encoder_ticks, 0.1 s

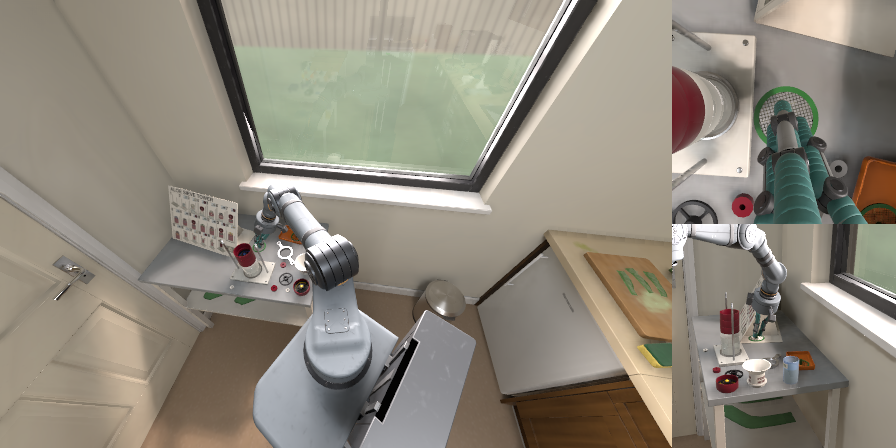R joints 48 -26 89 48 27 45 -138, 694 -203 94, 31 30 -90, 93 -29 22, 11. Torso joints 939. Base. Camera -13 106 991, 40 -53 -75, -80 -60 0
2595,1749,3058,2599,2358,2560,473,11,939,0,0,2048

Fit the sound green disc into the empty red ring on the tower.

2587,1761,2979,2609,2257,2677,425,8,939,0,0,2048
